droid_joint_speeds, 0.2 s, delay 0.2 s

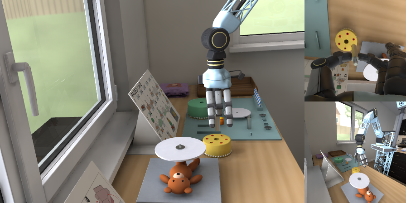R joints -19 40 17 101 -12 41 -76, 633 363 957, -2 4 -100, -45 89 5, 12, tips 0 -20 157, 30 95 176, 0 15 160, -30 104 173. Torso joints 557. Camera 235 1447 1398, 51 -81 -31, -86 -51 -9

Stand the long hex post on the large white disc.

[-0.06, 0.15, 0.17, -0.37, -0.18, 0.29, -0.46, 1.00, 0.000, 0.000, 0.000, 0.000, 0.000, 0.000, 0.000, 0.000, 0.000, 0.000, 0.000, 0.000, 0.000]
